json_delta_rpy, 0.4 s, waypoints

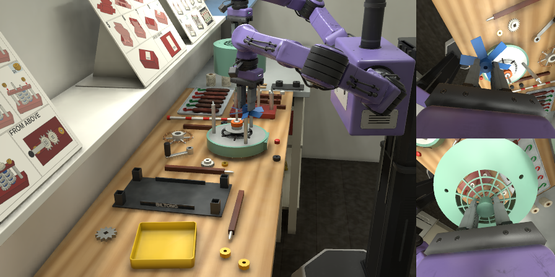R 470 -356 319, 0 0 -100, 79 -62 0, 35. L 449 128 211, 0 -1 -100, 78 -62 1, 27. Base. Camera 471 1472 704, 7 -91 -41, -100 -6 -3

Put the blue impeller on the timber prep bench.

{"right": {"position": {"x": -0.2, "y": 0.5, "z": 1.2}, "rotation": {"roll": -0.1, "pitch": 0.0, "yaw": 0.0}, "grip": 0.27}, "left": {"position": {"x": -22.1, "y": 43.7, "z": -128.1}, "rotation": {"roll": 0.4, "pitch": 0.3, "yaw": -0.1}, "grip": 0.00}, "base": {"forward": -0.1, "left": 0.0, "turn_left": 0.0}}
